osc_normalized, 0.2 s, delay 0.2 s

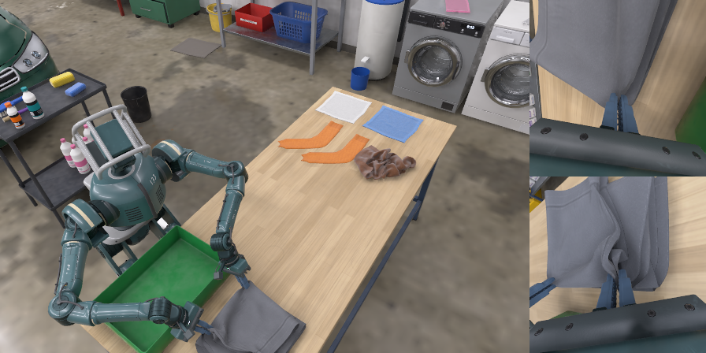R 606 -180 74, 40 42 -82, 13 -91 -40, 6. L 595 26 68, 43 0 -90, -90 -3 -43, 4. Base. Camera 1165 -489 1350, -47 55 -69, 78 62 -4

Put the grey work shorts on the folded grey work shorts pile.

[0.001, 0.001, -0.002, 0.000, 0.000, 0.000, 0.91, 0.000, 0.000, 0.000, 0.000, 0.000, 0.000, 0.99, 0.000, 0.000, 0.000]
